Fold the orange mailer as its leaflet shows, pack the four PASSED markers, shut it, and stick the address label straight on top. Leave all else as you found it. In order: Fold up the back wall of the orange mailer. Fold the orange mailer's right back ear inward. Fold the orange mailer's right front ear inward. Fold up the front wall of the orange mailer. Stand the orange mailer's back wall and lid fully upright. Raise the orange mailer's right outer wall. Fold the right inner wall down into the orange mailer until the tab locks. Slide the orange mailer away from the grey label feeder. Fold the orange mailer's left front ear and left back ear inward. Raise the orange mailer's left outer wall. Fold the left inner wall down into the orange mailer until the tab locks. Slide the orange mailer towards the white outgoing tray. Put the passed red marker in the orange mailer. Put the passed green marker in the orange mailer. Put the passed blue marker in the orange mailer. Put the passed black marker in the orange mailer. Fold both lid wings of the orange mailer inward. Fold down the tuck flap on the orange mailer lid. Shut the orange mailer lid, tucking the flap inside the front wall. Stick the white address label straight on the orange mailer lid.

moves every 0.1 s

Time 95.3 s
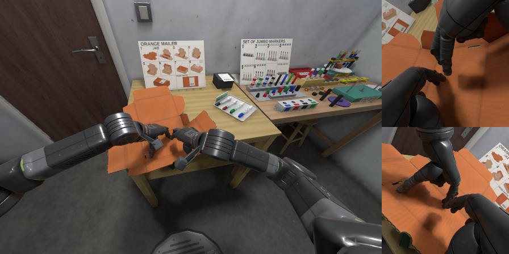C545 R492604326487598517440479577096t514486622i524606624m506607625r490540566l478539560e584597295 L468609332500600502454502411096t515512623i524394624m506392625r490460567l478461560e389573271 E488536

Lm502515503
Lm502514503
Rt500508502
Lt500501500
R499498498504497504500 L498514496
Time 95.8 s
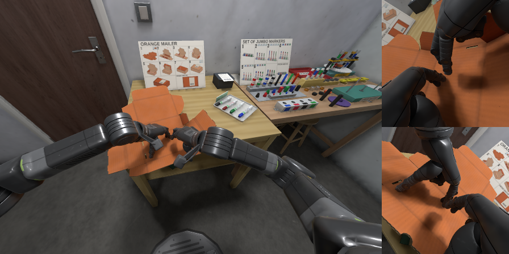C545 R492604326487598516440480578096t513488623i524606624m506607625r490540566l478539560e583597296 L468609332500600502454502411096t514512623i524394624m507395625r490460567l478461560e389573271 E488536

R499496493512492512500t501507502 L498516496493500502500m501511503
R500495489518487517500 L498517495493500503500
R500494488520485519500t502507502 Lm501510503
R500494491520488521500
R501494494521493523500 Lt501500500m501510503
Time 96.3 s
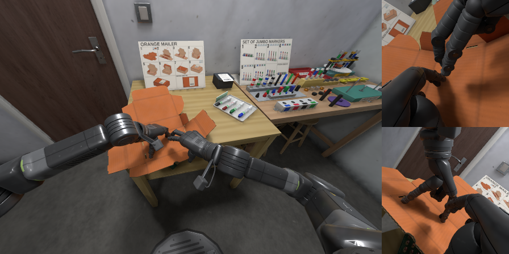C545 R491601322459584536438445556096t515489623i524606624m506607625r490540566l478539560e599601280 L468609333500600503454502411096t514512623i524394624m507395625r490460567l478461560e389573271 E488536

R502495496521497524500
R502496497521499524500 Lm501509503
R500494503515503517500
R497489513506510506500
R493484524495515496500t499506501 Lt501500499
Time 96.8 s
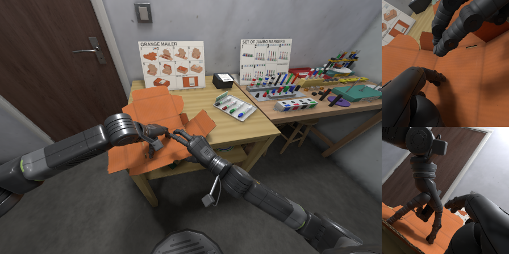C545 R491596323440556557459417539096t517488623i524606624m506607625r490540566l478539560e599614258 L468609333500600503454502411096t515512623i524394624m506394625r490460567l478461560e389573271 E488536

R491486531487517488500t498505501
R492492527486513487500t498505500e469494553 Lt501501499m501510503
Lt503501500
R498500506497502497500 Lt501499500
Rt497504501 L499516496t500498500
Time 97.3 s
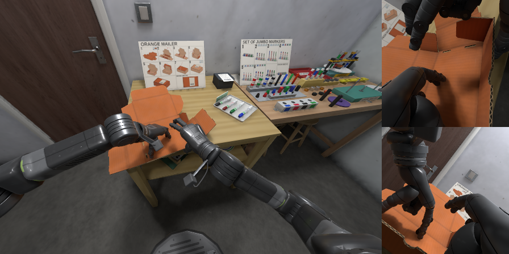C545 R490593331458572556457430557096t517489622i524606624m506607625r490540566l478539560e588614274 L468609333500600503454503411096t517512622i524394624m506393625r490460567l478461560e389573271 E488536

Lt500496501m502512503
Rt497505501
Rt497506501 Lt500497501
hold
Rt496505501
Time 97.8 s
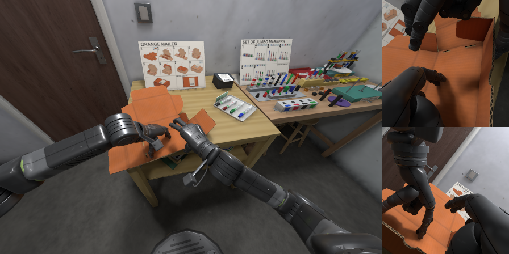C545 R490593331459572556457431558096t516488622i524606624m506607625r490540566l478539560e588614274 L468609333500600503454502411096t516510623i524394624m506392625r490460567l478461560e389573271 E488536

Lt499497500m502513503
hold
hold
hold
Lm503514503
Lt499499501
hold
hold
hold
Lm503514503
Lt498499500
hold
hold
hold
Lm502515503
hold
hold
hold
Lt498498500
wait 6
Lm502516503
hold
Lt499498500
hold
hold
hold
hold
hold
Rt498504500 Lt500499500
hold
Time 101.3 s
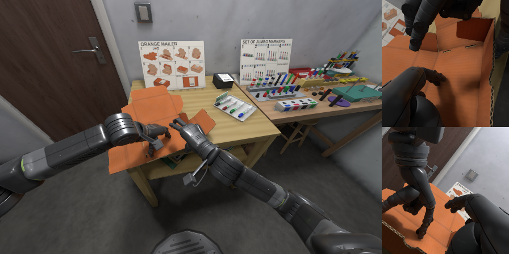C545 R490593331459572555457431558096t515488622i524606624m506607625r490540566l478539560e588614274 L468609333500600503454502411096t515509622i524394624m506393625r490460567l478461560e389573271 E488536

Rt498505501 Lt500499501
Rt499505501
hold
hold
Lm503516503
hold
Lt500499500
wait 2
R498494506499501500500 Lt500499500
R496490512497502498500
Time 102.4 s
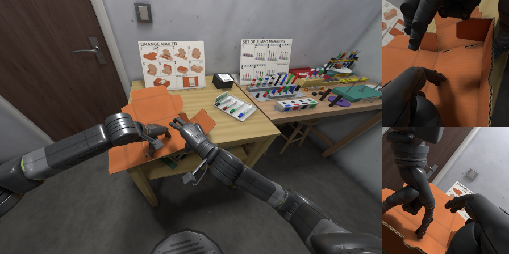C545 R490593332459573555457431558096t515488622i524606624m506607625r490540566l478539560e587613275 L468609333500600502454502411096t515509623i524394624m507393625r490460567l478461560e389573271 E488536

R494490517493504495500
R493496519489505492500 Lt501499500
R494503518482504488500 Lm502516503
R497510515477502484500t497505501
R500514511474500482500
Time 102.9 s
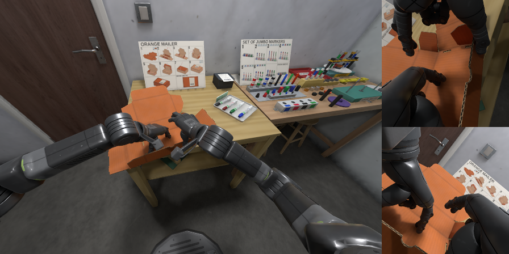C545 R488594339477591535451459577096t516488622i524606624m506607625r490540566l478539560e576607290 L468609333500600502454502411096t516509623i524394624m507393625r490460567l478461560e390573271 E488536

R502516508473500482500 Lm501517503
R504517505473500482500 Lm501517504
R505518502473501483500t497505501
R508518500473501483500e480480519
R510518499474502484500e489475519
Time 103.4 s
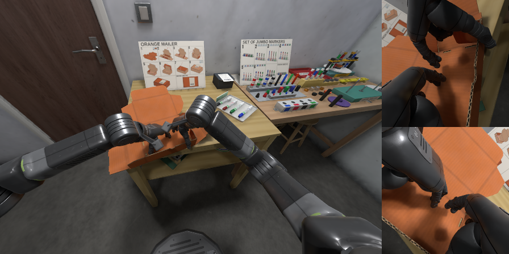C545 R492603338506599490447511584096t514490622i524606624m506607625r490540566l478539560e565597302 L468609333500600503454503411096t516509623i524394624m506394626r490460567l478461560e390573271 E488536

R509519497478502486500e498477516
R507519496484501490500e502483510
R504516496e503493504
R504517497494500496500m500497502 Lt500499500m502517502
R504516498494500497500t500502500m500496503
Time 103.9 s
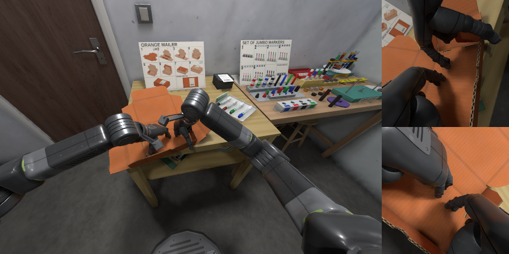C545 R494606338514596478450527583096t514491622i524606624m507610622r490540566l478539560e565590308 L468610333500600503454502411096t516508623i524394624m506393626r490460567l478461560e389573272 E488536

R503516498t500502501m500495504
Rt500502501m499494505
Rt500503501
Rm499494505
Rm499493505
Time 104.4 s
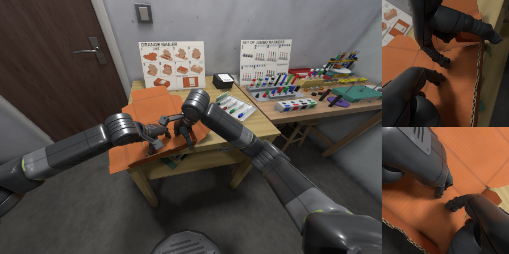C545 R494605338513597479450525583096t515490623i524606624m506609625r490540566l478539560e565590308 L468609333500600503454502411096t515508622i524394624m506393625r490460567l478461560e390573272 E488536

Lm502518502
Rt501503501m499492504
Lm502519502
Rm499492503
Rm499491503
Rt500503500
Rm499491503
Rm499490503
Lm501520503
hold
hold
Rm499490503
Lm502520503
Rm499489504
hold
Lm502521503
Rm499488504
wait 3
R503515498492501496500m499487504 L499513497493501502500
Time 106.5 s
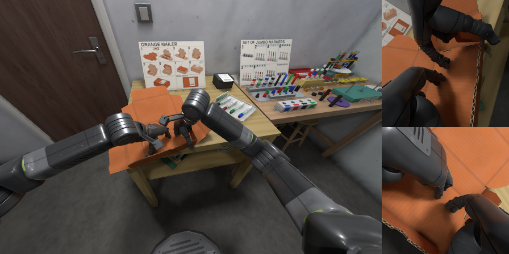C545 R493605338513597479450525583096t515491622i524606624m506608625r490540566l478539560e565590308 L468609333500600502454502411096t516509622i524394624m506393625r490460567l478461560e390573272 E488536

R503514499493502497500e500497501 L498510499494502501500
R502514501493505497500e501494503 L497510504494505502500t500500501m502521503
R501514503493507496500e499493504 L495510508494507502500t500503501m501520503
R499514505493509496500e496492505 L494511512495509502500t500504500m500515502
R498514506493511497500m497494501e497491505 L492512515495509502500m499510502
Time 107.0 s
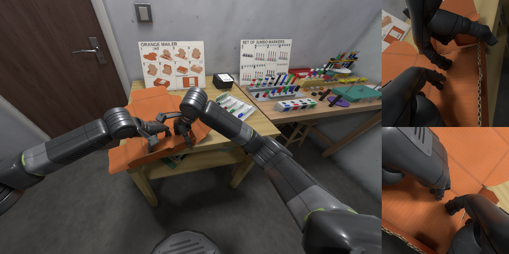C545 R492605339512597477456526586096t514491622i524606624m508599627r490540566l478539560e566586310 L468609336500600502446502416096t516511623i524394624m509406627r490460567l478461560e389572272 E488536

R498514507494512497500t502501500m496498501e495494504 L491512517495509502500m499505502
R498514508494511497500t503501501m497502501e492498502 L491512517495509502500m499499502
R498513507495509498500m498506501 L492512514495507502500m499494501
R498513505495507498500m499509500 L494512511495505502500m498490501
Rt502504501m499512500 L496512506496503502500m498488501
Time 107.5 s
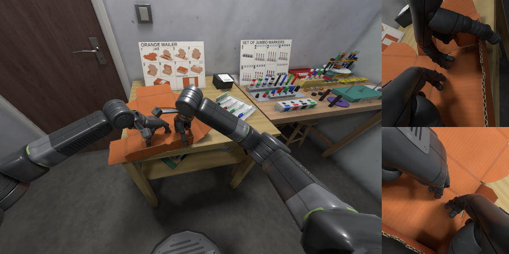C545 R491605343508596474470528591096t516489622i524606624m505595626r490540566l478539560e564583311 L465609344500600501434501425096t516512623i524394624m508406626r490460567l478461560e391571274 E488536

R500513500496502498500m499514499 L497512503m497488500
Rm500515499 Lm497488500
Rm500515499 Lm498489500
Rm501514500 Lm499491500
Rt500501500m502513500
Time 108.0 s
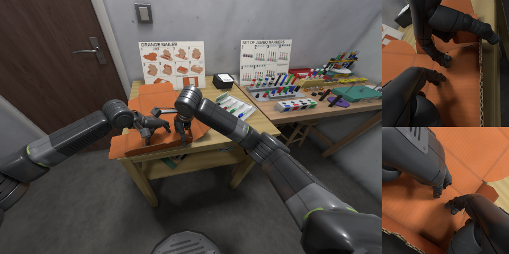C545 R491605343508596475471527592096t517491623i524606624m504604625r490540566l478539560e563583311 L464609344500600502434501425096t516512623i524394624m504391625r490460567l478461560e391571274 E488536

Rt499501500m502512500
Rm502512499 Lm502500501
Rm503512499 Lt499500500m502501501
Rt499501500m503513499l501500500 Lm502502501
Rm503513499 Lm503503501
Rm503513499 Lm503504501
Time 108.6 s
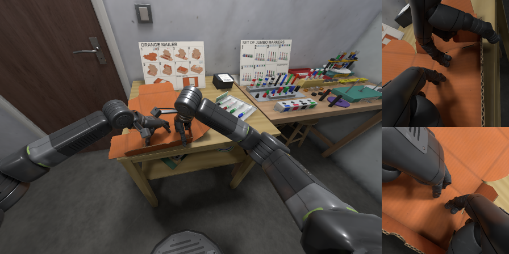C545 R491605343508597475472526592096t516491622i524606624m505605625r490540566l479539560e563583311 L464610344500600502434501425096t515512623i524394624m505389625r490460567l478461560e391571274 E488536

Rt499501501m503514499 Lm503505501
Rt498501500 Lm503506502
Rm503514498l500499500 Lm503507502
Rm504515498
Lt500499499m503508502
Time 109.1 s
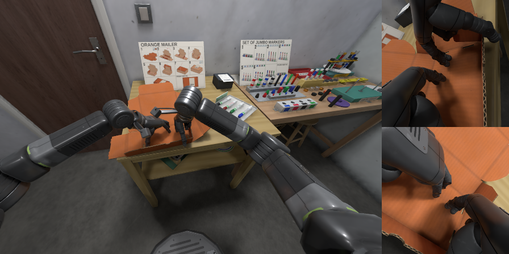C545 R491605343508597475472526592096t515491622i524606624m506605626r490540566l479539560e563583311 L464610345500600502434501425096t515512623i524394624m505390624r490460567l478461560e391571274 E488536

Lm504509502
Rm504516497l500501500 Lt501498500m504510503
Lt501499501
Lt500500501m503511503
Rm504517497
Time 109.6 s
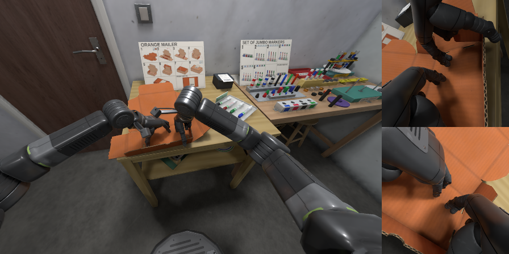C545 R491605343508597475472526592096t515492622i524606624m506605626r490540566l479539559e563583311 L464610345500600502434501425096t515511623i524394624m506390625r490460567l478461560e391571274 E488536

Lm503512502
Lt500501500
Rm503517496 Lt500502500m503512503
Rm503518496 Lm503512503
hold
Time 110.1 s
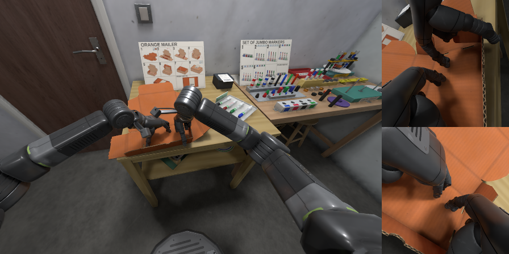C545 R491605343509597475472526592096t515492622i524606624m508612624r490540566l479539559e563583311 L465609345500600502434502425096t515513623i524394624m508395626r490460567l478461560e391571274 E488536

Lm501509502
Rt500500501m502508499l501500500 Lt500499500
Rm501503500 Lm500506502
Rt501501501m500498502 Lm499505502
R501515499493500499500t500509503i500491502m499484504 L499507498496500502500
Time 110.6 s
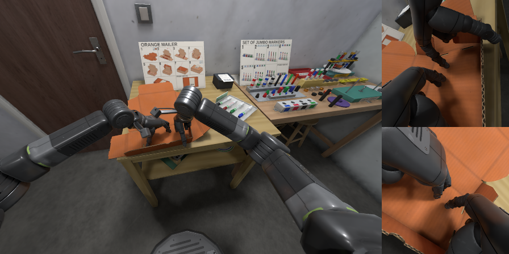C545 R491605343508597476471526592096t515489622i524605624m508620622r490540566l479539559e563583311 L465609344500600502434502425096t515512623i524394624m508397626r490460567l478461560e391571274 E488536

R501517499492500499500t500508502m498476503 L500499498498500501500m499504501
R501518500491500498500t500507502i500492501m498475504 L499487499500500501500m499504501
R501518499i500498500m499482504 L497469503500499500500m499503501
R502518497t500522503i499495501m499483505r500501499l500500499 L488456504499493500500m499496499
R502518497t501540502i499487502m499476505r500500497l500500497 L472455501498483500500m500494498
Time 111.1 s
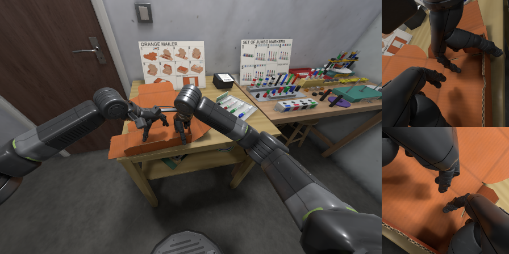C545 R490606345508596475471526592090t515498625i523593626m507613621r490540566l479539559e563583311 L462597344500600502438502421096t515512623i524394624m506397626r490460567l478461560e390567274 E488536

R502519498t503553497i499479502m499469505 L456461497498477500500e478475485
R502519498i499484500r500500497l501500497 L445468493499479500500
R502519500t502538488i499481495m499466499r500500497 L440477491499487500500m500499500
Rt501532488i499478493m500469497r500500497l500500498 L437484490499494500500
R501514499t500520493i500487496m500483498r500500497l500500498 L440489490498497499500
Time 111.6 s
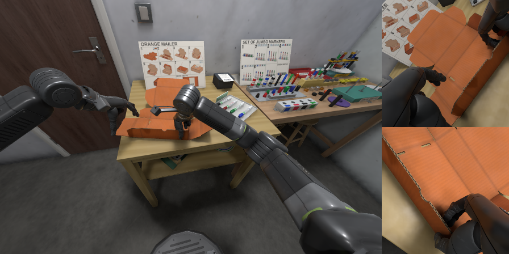C545 R490607345510596472472530591009t522540620i522560622m506568622r490540560l478539554e562582311 L433584340501600501460501408096t515512623i524394624m507394625r490460567l478461560e378559261 E488536

Rt494478503i502513502m500505503r500500505l501500503 L447493492495496497500
Rt491463504i502525504m500516504l501500505 L461496498491493493500
Rt493458501i501526502m500519502l501500506 L481499502492494493500
Rt499477500i501528501m500523501l501500505 L496500503
Rt501491500i501530499m501525500l502501505 L502500501499499500500
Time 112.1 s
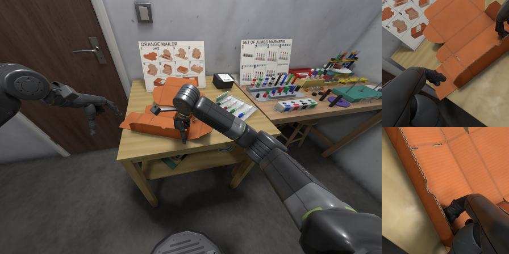C545 R490607345510595471472531591067t514497624i523576625m506583624r490540566l478538559e561582311 L420582339509599492467495406096t515512623i524394624m507394625r490460567l478461560e373558255 E488536

Rt502500501i501533498m501524500l502502505
R501501501500500500500i501532496m501521500 L501500501500500500500
Ri501528494m500516500
Rt500501500m500508500l501500500
R501505498i500493502m500505501l500499498
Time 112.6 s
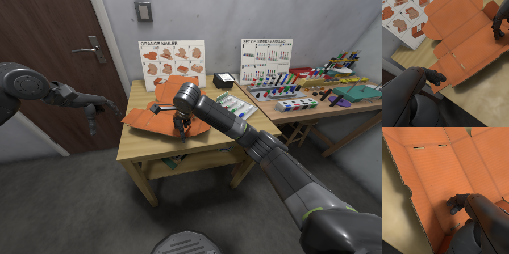C545 R490605345509596474471528592093t515499625i524612621m507601624r490540566l480540563e562582311 L420582339509599492467495406096t515512623i524394624m507394625r490460567l478461560e373558254 E488536

Ri500485505m500504501
R501506497497500499500i500485504m500503501l500500498 L501499499499500499500
R502510497496500499500m500501501l500500498 L500502504494495494500
R502516495494500499500m500499501 L499504509487489489500
R503521493493500499500i500499500m500498502 L498506513483485485500
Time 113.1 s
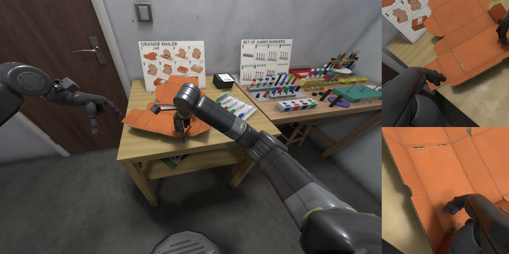C545 R490605346509596473471528592085t515499625i524595625m506602624r490540566l479539560e562582311 L420583340517597485473490404096t515512623i524394624m507394625r490460567l478461560e375558257 E488536

R503525492492500498500m500497503 L497506514482484484500
R504525491m500495503 L497507514481483483500
R504525491m500494504 L498507514480482482500
R504525491490499497500m500493504 L498508515479481482500
Rm500492504 L498508515479481482500
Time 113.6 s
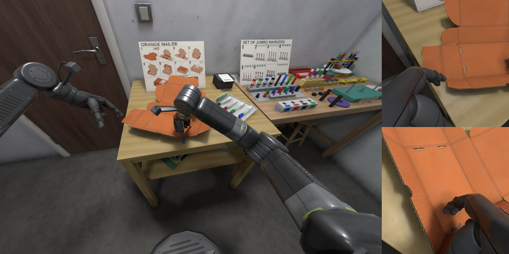C545 R490606346507597475471526592083t515499625i523594625m506600623r490540566l479539560e562583311 L420586347555575464496459409096t515512623i524394624m507394625r490460567l478461560e382560266 E488536

Rm501491504 L498507515480481481500
Rm501491505 L498507514480481481500
Rm501490505 L498508513480481481500
Rm501490505 L499508512479482481500
Ri500504500m501490505 L499508512479482481500
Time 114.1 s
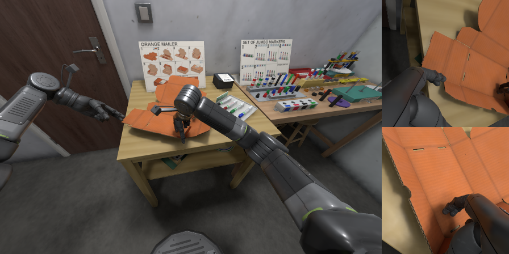C545 R490606346508597475471526592081t515498624i524591626m506597624r490540566l479539560e563583311 L420589353586538467504429429096t515512623i524394624m507394625r490460567l478461560e390563274 E488536

L500508512480482482500
Ri500506499m501490505 L500506508487488489500
L501502503494494495500
Rt500504501i501508499 L501499501
hold
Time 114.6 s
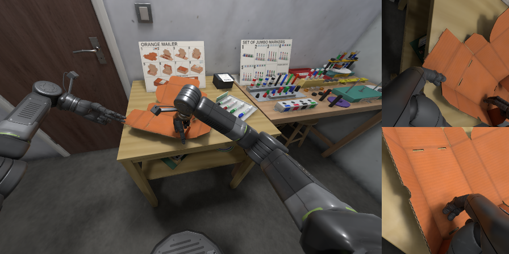C545 R490606346508596475470527592079t515496624i524593626m507586627r490540566l479539560e562583311 L420590356595520476502419442096t515512623i524394624m507394625r490460567l478461560e394564277 E488536

Rt500506501i500507499m500502502
Ri500507498m500504501
Rt500506500m500505501 L501500502
Rt500506500i501508499m500507501 L501500503
Rm500508502 L501501504
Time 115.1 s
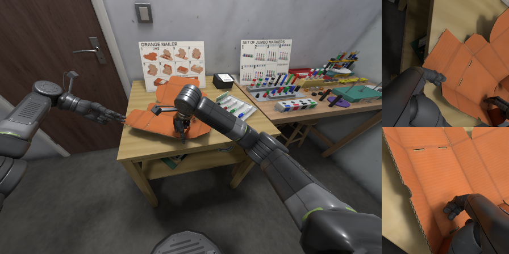C545 R490606345507596474470527592077t515499624i524594625m507588626r490540566l479539560e562583311 L420590357595521476503419442096t515512623i524394624m507394625r490460567l478461560e394564278 E488536

R504524495m500509501
Rm500510501
Rt501504501m500511501
Rm500512500
Rt501503501m500513500
Ri501506500m500514500 Lt500504499i499495498m500498499r500500501
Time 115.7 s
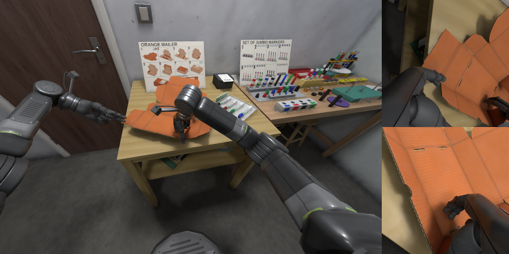C545 R490606345507596474470527592078t515500624i523596625m506590626r490540566l479539560e562583311 L420590357595521476503419442096t515512623i524394624m507394625r490460567l478461560e394564279 E488536

Rm500515500 Lt500512495i498488493m499491495r499497516l501501508
Rm500516499 Lt500518489i498483488m498485490r496472543l499491532
Rt501502501 Lt500518487i498482485m498485489r495432542l494455544
Ri501505500m500515499 Lt500513489m498486489r497416517l490419516
Rt500501500m500515499 Lt502507493m499490492r501441495l491430493
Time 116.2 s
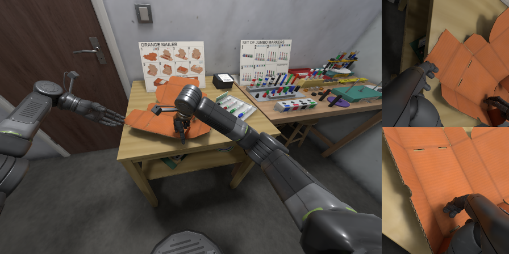C545 R490606345506596474470527592081t515499625i523596626m506595625r490540566l479539560e562583312 L420590357595521476503419442096t515535608i521372608m504373611r485384612l471398601e394564279 E488536

Ri501504499 Lt500503497l497463481
Lt498501499r501492495l500489489
Lt499500499i502506506m500505507r498505506l495500500
Li501506506m500505507r498505506l494500500
Ri502504499 Li501512508m500505507r499505506
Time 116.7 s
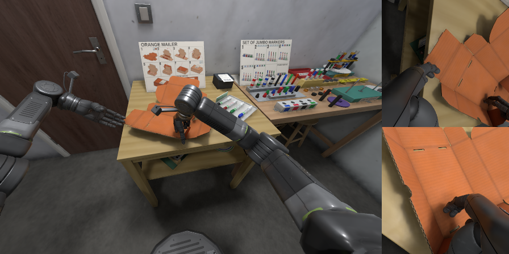C545 R490606345507596474470527592081t515499624i523595625m506596624r490540566l479539560e563583311 L420590357595521476503419442096t515536606i522376612m504374614r485376612l464379589e394564279 E488536

Li501516507m500506506r500501502l499500499
Rm500512501 Li502515506m500506506r500498501
Li501512505m500505505r500497500
Ri501504500m500512501 Li500510504m500501503r500496499l499497497
Li499510504m500499502r499496498
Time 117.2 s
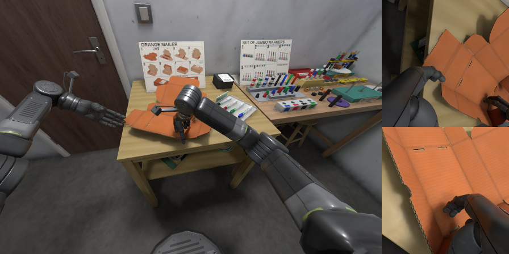C545 R490606345507596474470527592081t515499624i524595625m506595624r490540566l479539560e562583311 L420590357595521476503419442096t515536606i524398622m504379622r485372612l464380589e394564279 E488536

Rt501502500 Li499511504l499498497
Rm500512501 Li499512503m500499500l500501500
Rm500512501 Li499513502l500501501
Rm500512502 Li499514502
Ri502504501 Li499513501
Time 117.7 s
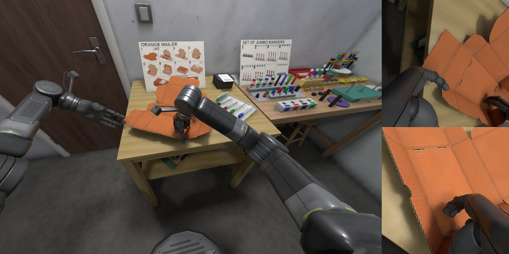C545 R490606345507596474470527592081t515499624i524595625m506595625r490540566l479539560e562583311 L420590357595521476503419442096t515536606i522418626m504378622r484370611l464380589e394564279 E488536

Li499513500
Li499514499
Ri502505499 Li499511499
L500502503
Ri501505498
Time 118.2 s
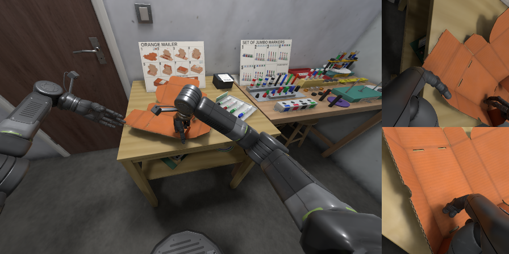C545 R490606345507596474470527592080t515499624i524594627m506595625r490540566l479539560e562583312 L420590357595521476503419442096t515536606i521435625m504378622r484370611l464380589e395564279 E488536

Rt500501501
Ri501505498
L501501502
Rm500513501
Rt501504501 L501498502
L501488502
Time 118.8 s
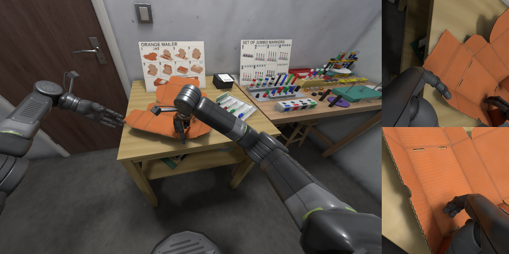C545 R490606345508596474471527592082t515497625i524595625m506595625r490540566l479539560e562583312 L420590357595521476503419442096t515536606i521435625m504378622r484370611l464380589e395564279 E488536

Rt501504500 L502482504502502503500
Rm500513502 L506487510507508511500
Rt501504500m500513502 L511497516512513520500
L515502520515516524500
L514504520516516525500
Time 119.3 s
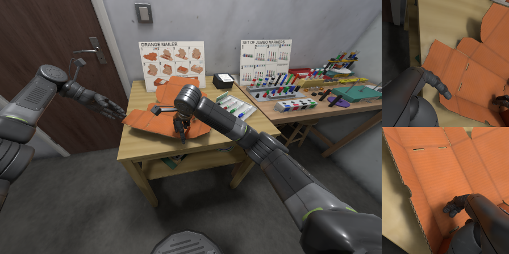C545 R490606345508596474470527592081t515499624i524595625m507595625r490540566l479539560e562583311 L423586361583545467510430430096t515536606i521435625m504378622r484370611l464380589e400556284 E488536

Rm500514502 L514504519516517525500e514485509
L514504518516516525500e507488505
L515504518516516524500
Rt500504501 L516505518516516524500
Ri501505500 L516504517516516524500
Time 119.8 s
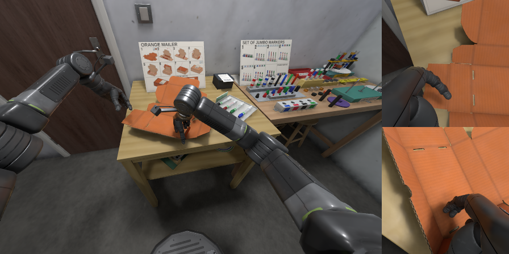C545 R490606345508596474470527592081t515499624i524595625m507595625r490540566l479539560e562583312 L428589369546582466511457410096t515536606i521435625m504378622r484370611l464380589e405551287 E488536

L515506517515515524500
Rm499513502 L515511518513514521500
R503524496491501497500 L516518520510511516500
R503519498494501498500t501503500 L517527523506506509500
R503516499496500498500 L515532522
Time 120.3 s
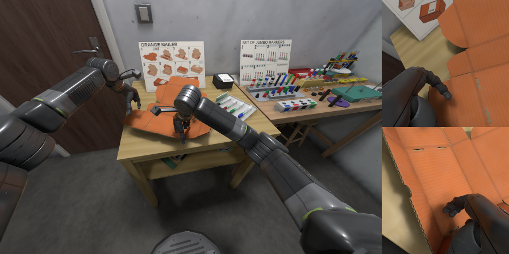C545 R490606345507597475471526592081t515499625i524595626m506595625r490540566l479539560e562583311 L435596379511597479501479402096t515536606i521435625m504378622r484370611l464380589e411551290 E488536

R502515500i500505499 L509532515
Ri500503499m499514501 L503525506500500500500
Ri500501499 L500518500
R503514496i500499500 L499511497
R504514495i499497500m500515500 L498506493500499500500
